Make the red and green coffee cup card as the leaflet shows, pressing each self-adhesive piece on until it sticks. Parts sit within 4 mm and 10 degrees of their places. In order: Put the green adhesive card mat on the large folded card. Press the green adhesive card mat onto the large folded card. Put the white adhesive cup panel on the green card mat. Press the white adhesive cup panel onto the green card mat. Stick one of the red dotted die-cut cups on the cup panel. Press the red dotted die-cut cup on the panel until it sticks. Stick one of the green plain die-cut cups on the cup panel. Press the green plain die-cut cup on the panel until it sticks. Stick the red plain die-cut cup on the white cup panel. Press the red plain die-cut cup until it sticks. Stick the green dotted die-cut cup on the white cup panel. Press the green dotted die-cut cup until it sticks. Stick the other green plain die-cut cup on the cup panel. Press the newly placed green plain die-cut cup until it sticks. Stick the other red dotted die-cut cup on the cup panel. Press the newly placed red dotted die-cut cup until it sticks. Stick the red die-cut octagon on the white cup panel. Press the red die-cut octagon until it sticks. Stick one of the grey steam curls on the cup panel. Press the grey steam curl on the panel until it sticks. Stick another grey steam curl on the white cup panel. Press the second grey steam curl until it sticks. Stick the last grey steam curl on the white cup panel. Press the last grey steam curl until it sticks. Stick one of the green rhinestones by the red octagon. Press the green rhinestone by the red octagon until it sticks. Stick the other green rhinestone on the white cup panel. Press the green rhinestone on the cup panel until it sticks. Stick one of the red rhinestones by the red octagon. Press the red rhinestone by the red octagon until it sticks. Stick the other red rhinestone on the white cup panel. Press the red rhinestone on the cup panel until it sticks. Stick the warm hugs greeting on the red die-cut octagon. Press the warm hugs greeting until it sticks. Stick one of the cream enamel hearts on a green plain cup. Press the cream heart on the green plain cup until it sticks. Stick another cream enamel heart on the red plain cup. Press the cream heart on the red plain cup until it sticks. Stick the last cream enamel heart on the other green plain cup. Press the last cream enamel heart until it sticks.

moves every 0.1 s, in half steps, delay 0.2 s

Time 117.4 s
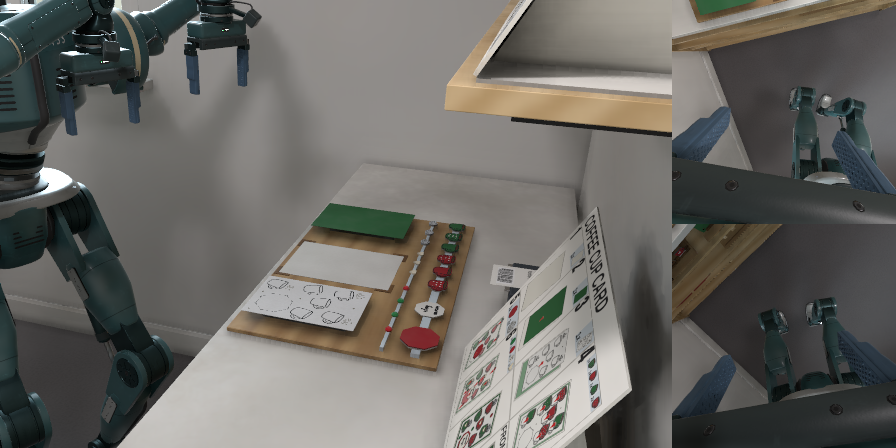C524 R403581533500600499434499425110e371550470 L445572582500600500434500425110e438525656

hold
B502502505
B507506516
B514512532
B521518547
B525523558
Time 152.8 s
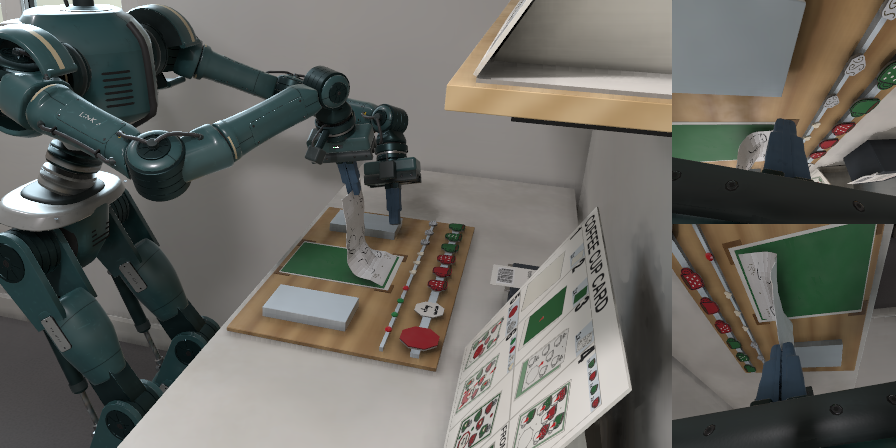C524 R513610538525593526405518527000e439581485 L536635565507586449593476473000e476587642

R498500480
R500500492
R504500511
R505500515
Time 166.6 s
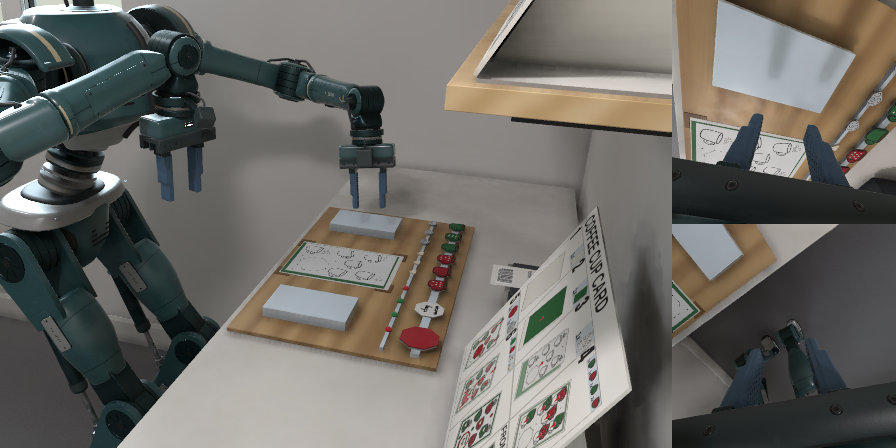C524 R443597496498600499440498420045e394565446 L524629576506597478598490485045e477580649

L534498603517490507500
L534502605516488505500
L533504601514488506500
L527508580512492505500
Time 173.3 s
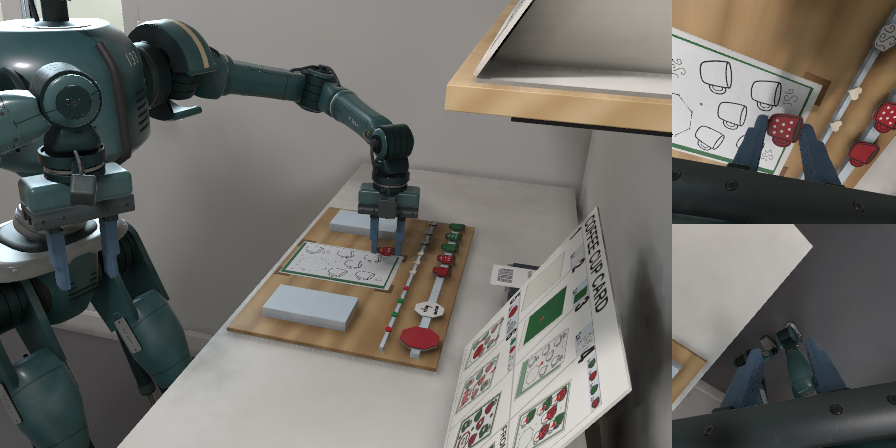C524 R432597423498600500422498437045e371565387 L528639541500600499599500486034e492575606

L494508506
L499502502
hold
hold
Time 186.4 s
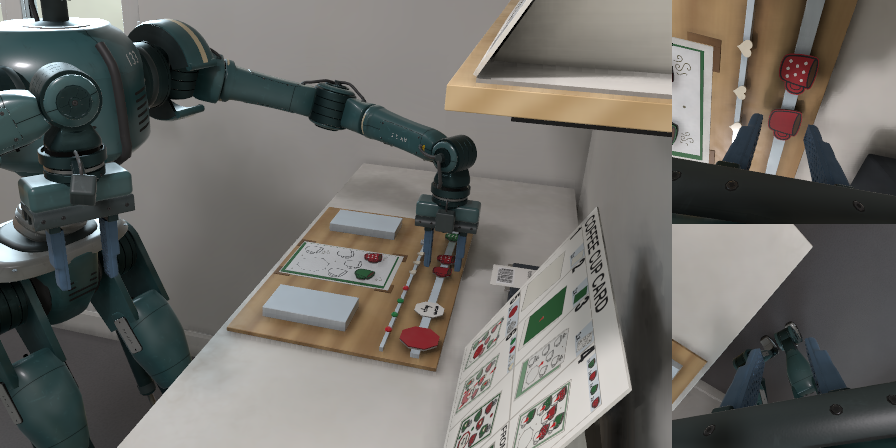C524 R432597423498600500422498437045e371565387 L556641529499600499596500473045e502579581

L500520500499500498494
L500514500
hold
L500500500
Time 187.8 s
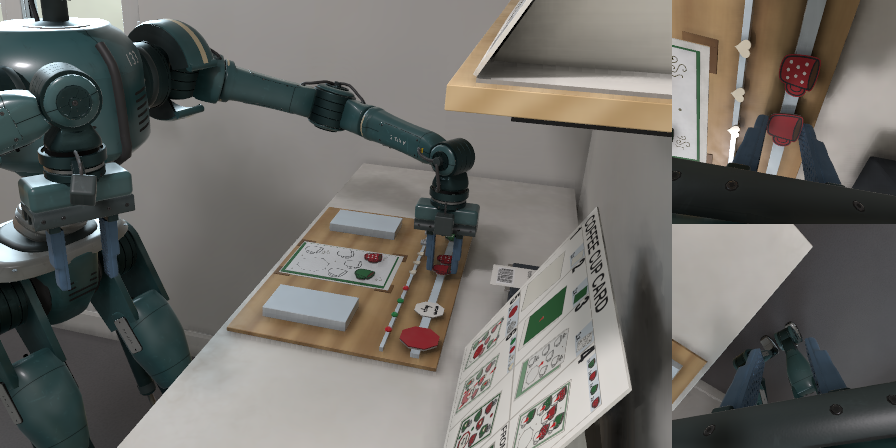C524 R432597423498600500422498437045e371565387 L555642529500600499596499473034e501579581

L412490519501496502500
L403498524
L401502524501496502500
L402510522
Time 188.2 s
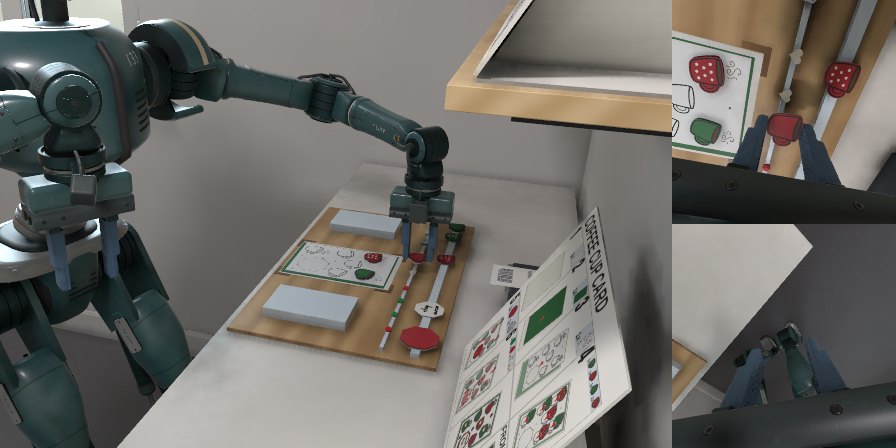C524 R432597423498600500422498437045e371565387 L542637532500600499597499474034e498577593

L408518520501498502500
L429524515499498502500
L457526509
L480518504500498500500
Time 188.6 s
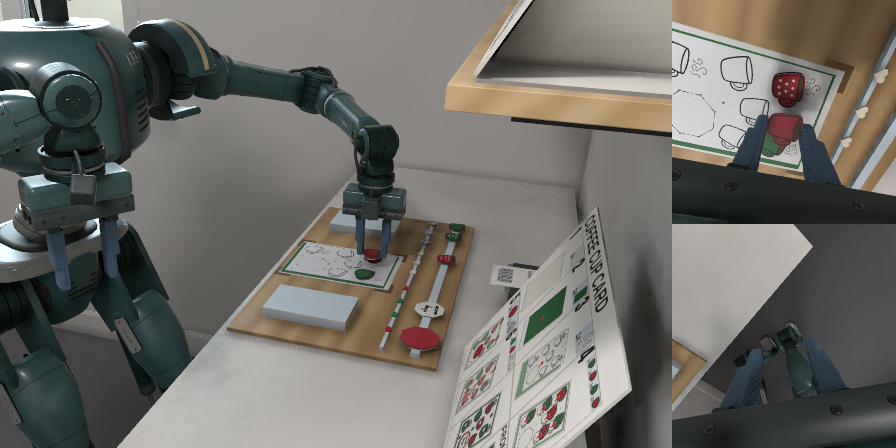C524 R432597423498600500422498437045e371565387 L521639537500600500597500476034e491576606

L492508502
hold
hold
hold
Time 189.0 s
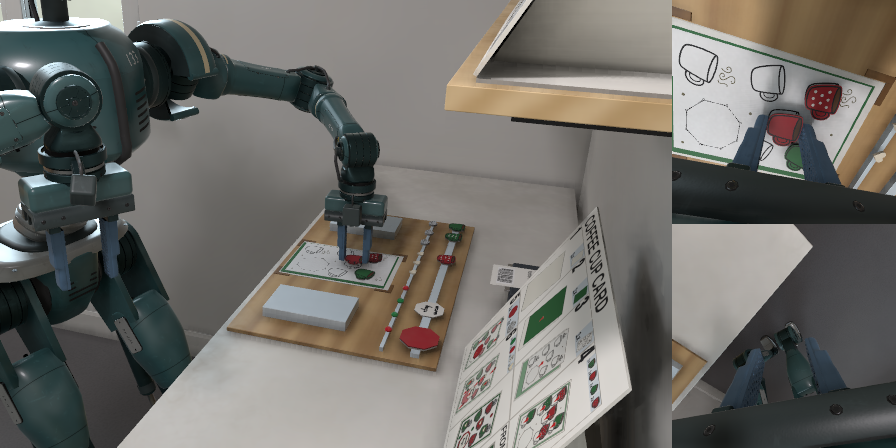C524 R432597423498600500422498437045e371565387 L514643538500600499597500477034e489576608

L500508500e503496497
L498516501
L498512501
L500504500500500500514
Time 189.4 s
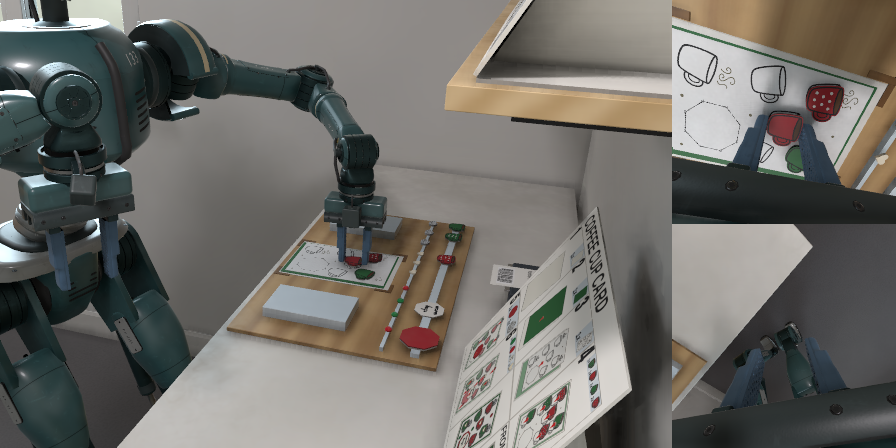C524 R432597423498600500422498437045e371565387 L514644538500600499597500477034e490576608

L500504500500500500505
hold
L500500500
hold
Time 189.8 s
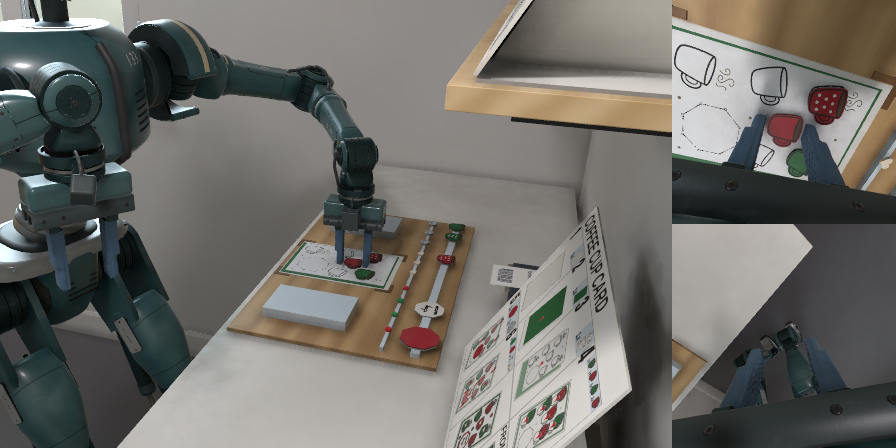C524 R432597423498600500422498437045e371565387 L514645538500600499597500478039e490576608

L500492500
L500486500
hold
L500498500
L501502502500500500471
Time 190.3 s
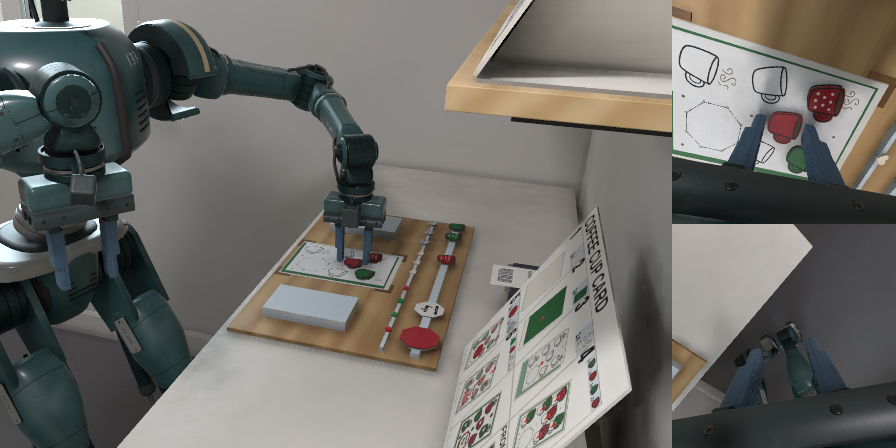C524 R432597423498600500422498437045e371565387 L514643539500600499597500478039e490576608

hold
L500500500
hold
hold
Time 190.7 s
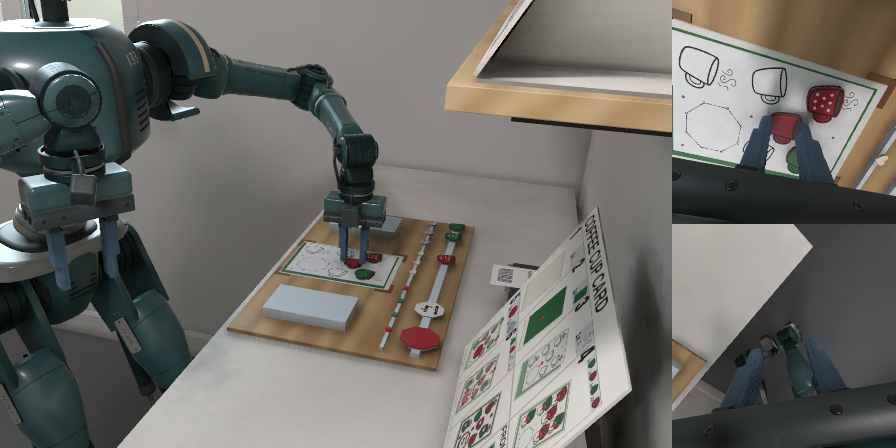C524 R432597423498600500422498437045e371565387 L514644539500600499597500478022e489575609

hold
hold
L500506500
L500510500
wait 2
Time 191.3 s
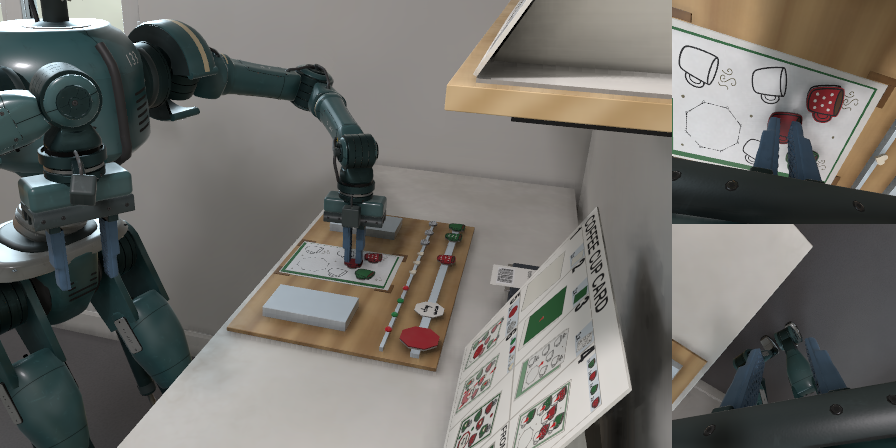C524 R432597423498600500422498437045e371565387 L514644539500600499597500478010e489576608

hold
L500494500
L502482501500500500535
L518474511500502500500
L538476522
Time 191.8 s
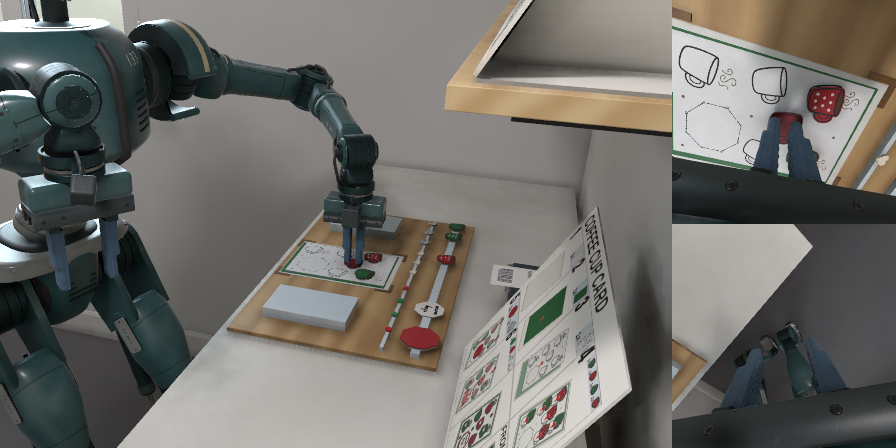C524 R432597423498600500422498437045e371565387 L514644539500600499597500478010e490576608

L561482534
L574488542
L579492547500502500500
L582494548
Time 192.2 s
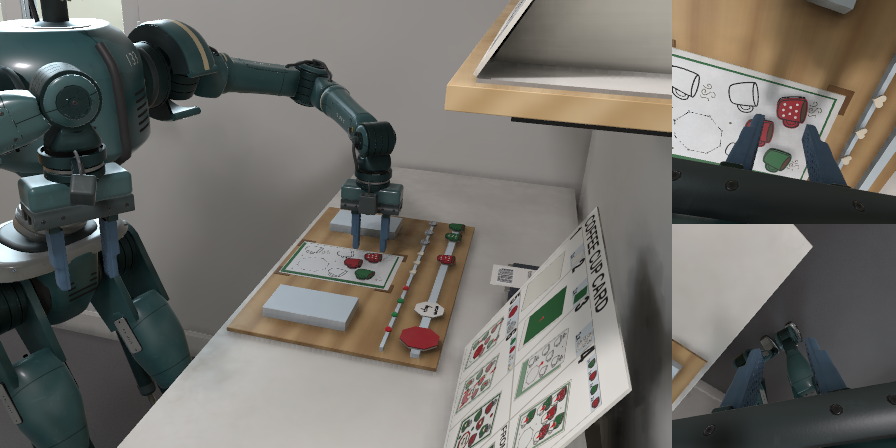C524 R432597423498600500422498437045e371565387 L524638544500600499597500477045e489573610

L582496548500502500500
L581498546500502500500
L581500546500502500500
L581504546500502500500
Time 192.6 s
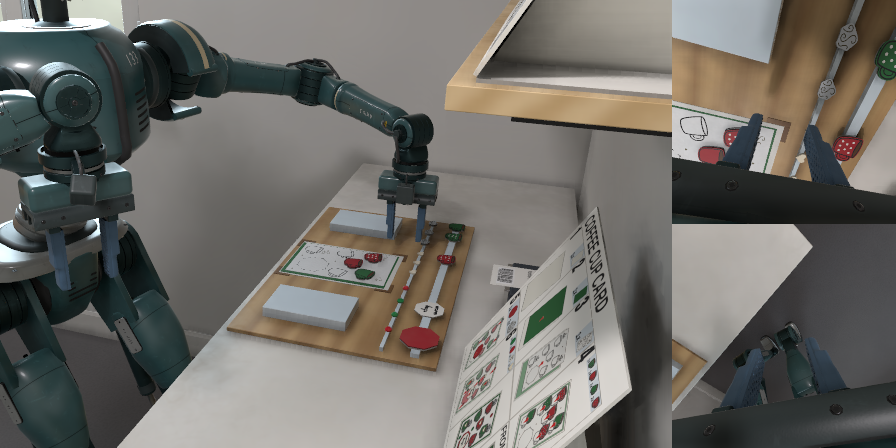C524 R432597423498600500422498437045e371565387 L542637555499600499597500475045e490573609

L581506546
L579508545
L561512534502502499500
L540514521
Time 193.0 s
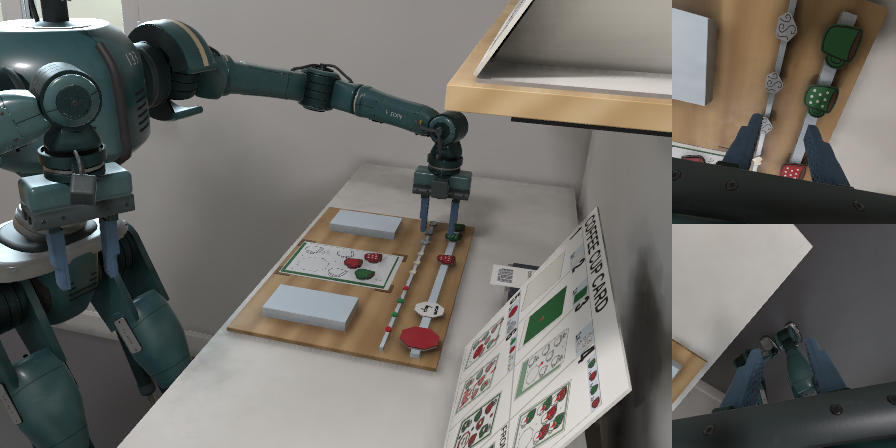C524 R432597423498600500422498437045e371565387 L560638565499600498597501474045e494574602

L522512512
L510506505499500498500
hold
hold
